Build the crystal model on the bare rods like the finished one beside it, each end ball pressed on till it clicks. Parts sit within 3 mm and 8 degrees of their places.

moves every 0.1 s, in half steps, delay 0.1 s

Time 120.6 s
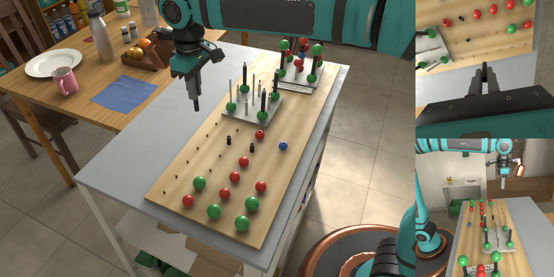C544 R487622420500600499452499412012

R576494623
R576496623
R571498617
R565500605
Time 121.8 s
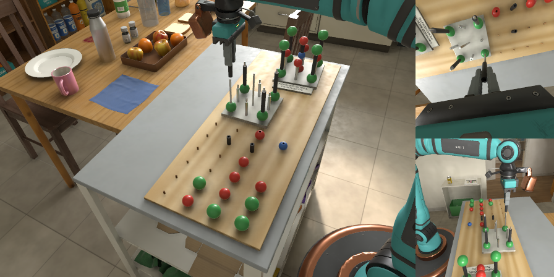C544 R508623454500600500452500412012

hold
hold
R500496496
R500496494
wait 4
R502508498
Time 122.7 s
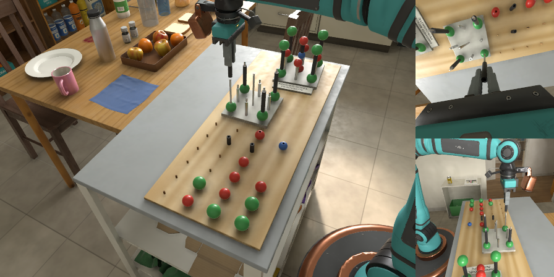C544 R508623453500600500452500412012

R502520498
R502536498
R500548498
R502568498
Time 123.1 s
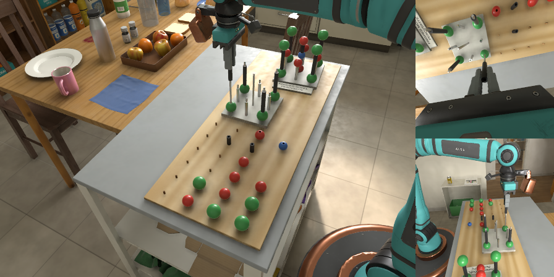C544 R508628454500600500452500412012

R502584498
R502588498
R502578498
R502558498
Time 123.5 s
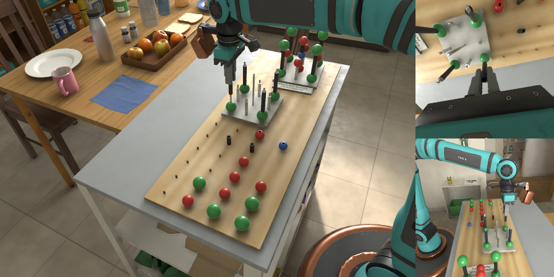C544 R508642454500600500452500412012

R502540496
hold
R502508498
hold
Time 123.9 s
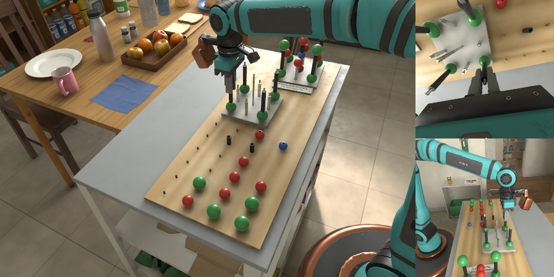C544 R508647454500600500452500412012

hold
hold
R502498498500500500511
hold
hold
